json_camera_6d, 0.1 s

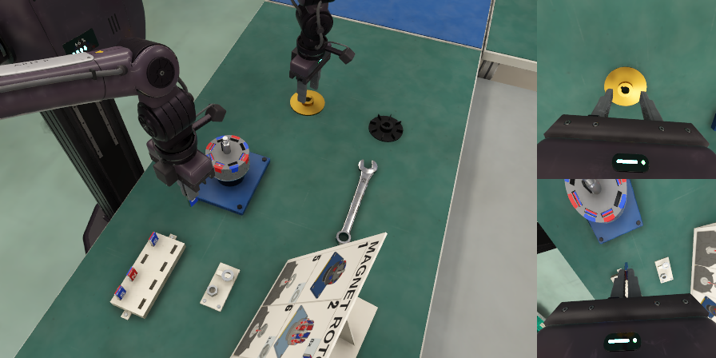R -146 22 803, 1 57 82, 77 52 -37, 4. L 100 -221 1085, 1 57 82, -57 68 -46, 48. Base. Camera 812, -1 -57 -82
{"right": {"position": [-0.146, 0.022, 0.803], "rotation": [0.636, -0.636, 0.437, 0.772, 0.516, -0.371], "gripper": 0.004}, "left": {"position": [0.100, -0.221, 1.085], "rotation": [0.819, 0.464, -0.337, -0.574, 0.677, -0.460], "gripper": 0.048}, "base": [0.000, 0.000, 0.000]}

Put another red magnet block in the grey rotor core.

{"right": {"position": [-0.111, -0.022, 0.819], "rotation": [0.797, -0.499, 0.341, 0.604, 0.650, -0.461], "gripper": 0.000}, "left": {"position": [0.100, -0.221, 1.085], "rotation": [0.819, 0.464, -0.337, -0.574, 0.677, -0.461], "gripper": 0.048}, "base": [0.000, 0.000, 0.000]}
